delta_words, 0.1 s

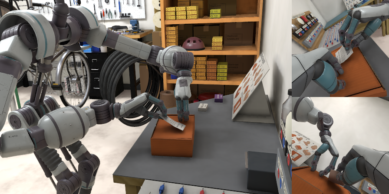R 39 457 1107, 83 56 -6, 56 -83 -4, 0, tips 22 50 153, 31 66 155, 6 68 154. L 128 495 1171, 0 100 -1, 3 1 100, 19, tips 21 -39 153, 30 -78 155, 6 -78 154. Base. Camera 591, -2 32 95, 100 6 0

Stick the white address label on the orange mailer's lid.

R right 3 up 3 near 1 tipleft 1 open 1t501511496i499492497m500497499 L right 1 down 7 tipaway 0 open 4t500504501i500498500m500500500
